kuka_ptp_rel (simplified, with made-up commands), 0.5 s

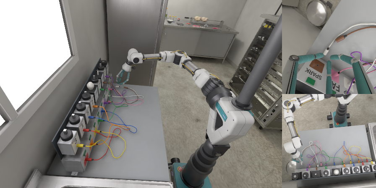R joints 113 71 -109 87 93 -65 -82, 682 -542 60, 37 7 -93, -15 99 1, 19, tips 0 -26 199, 9 6 200, -10 6 200. Torso joints 272. Base. Camera 533 521 781, -4 -79 -61, -100 -2 9

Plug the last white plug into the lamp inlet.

PTP_REL {A1 -3.95, A2 -0.03, A3 -0.32, A4 -0.59, A5 -0.42, A6 4.11, A7 -1.21}
GRIP(19.5)
